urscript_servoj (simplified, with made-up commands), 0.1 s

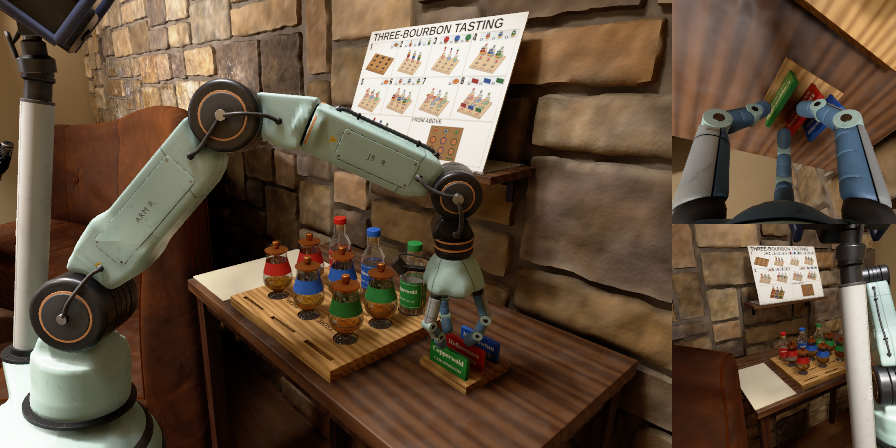R joints 41 26 80 12 62 -42, 435 -354 81, 8 0 -100, 99 -6 8, 34, tips 0 -25 147, 21 12 146, -22 13 147. Torso joints 157. Base. Camera -148 -773 486, 60 75 -29, 78 -63 -1
servoj([0.7135, 0.4492, 1.3982, 0.2053, 1.0866, -0.7260])
rq_move(193)
set_thumb([0.000, -0.025, 0.147])
set_index([0.021, 0.012, 0.146])
set_middle([-0.022, 0.013, 0.147])
set_torso([0.157])
set_base([0.000, 0.000, 0.0000])

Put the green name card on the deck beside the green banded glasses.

servoj([0.7118, 0.4539, 1.4054, 0.2055, 1.0739, -0.7258])
rq_move(203)
set_thumb([0.000, -0.021, 0.147])
set_index([0.018, 0.010, 0.146])
set_middle([-0.018, 0.011, 0.147])
